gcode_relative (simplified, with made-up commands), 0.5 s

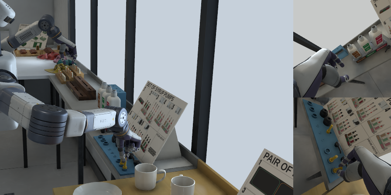R 497 -276 57, 0 0 -100, 77 64 0, 0, tips 15 36 124, 16 55 126, 6 44 67, -10 41 58, -21 39 53. L 421 425 312, 0 0 -100, -100 -1 0, 15, tips 15 -26 125, 15 -67 126, 6 -43 74, -10 -40 66, -21 -39 60. Base. Camera 37 -1600 659, 36 90 -25, 93 -37 4

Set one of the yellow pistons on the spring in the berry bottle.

T1 G91 G1 X7.2 Y33.0 Z73.2 A0.0 B0.0 C0.0 S0.2
T1 M100 (middle) 0.1 1.2 -2.8
T1 M100 (ring) -0.9 0.9 -1.2
T1 M100 (little) -0.4 0.7 -1.1
T2 G91 G1 X0.0 Y-0.3 Z0.1 A0.0 B0.0 C0.0 S14.4
